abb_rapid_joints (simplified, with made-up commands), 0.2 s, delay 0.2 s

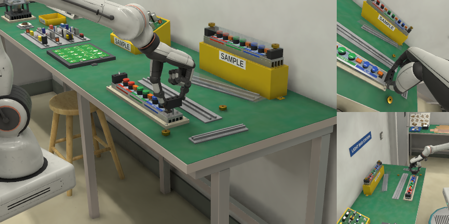R joints 35 -14 128 16 37 -49, 483 -210 87, 2 0 -100, 97 -24 2, 27, tips 21 33 176, 21 100 178, 9 64 89, -14 60 80, -31 59 73. Torso joints 334. Base. Camera -588 -1281 688, 64 66 -39, 71 -71 -3
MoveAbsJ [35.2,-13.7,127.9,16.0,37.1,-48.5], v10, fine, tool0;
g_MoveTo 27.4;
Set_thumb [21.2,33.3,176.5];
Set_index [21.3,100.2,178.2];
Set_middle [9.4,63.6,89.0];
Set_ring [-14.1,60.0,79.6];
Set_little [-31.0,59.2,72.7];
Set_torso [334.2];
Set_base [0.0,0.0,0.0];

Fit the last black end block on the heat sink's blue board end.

MoveAbsJ [35.4,-12.2,130.0,19.9,33.5,-51.1], v80, fine, tool0;
g_MoveTo 12.1;
Set_thumb [23.2,52.3,171.7];
Set_index [23.7,80.4,173.9];
Set_middle [9.4,63.2,89.1];
Set_ring [-14.6,59.7,79.4];
Set_little [-30.3,58.8,73.1];
Set_base [0.0,-0.2,0.0];
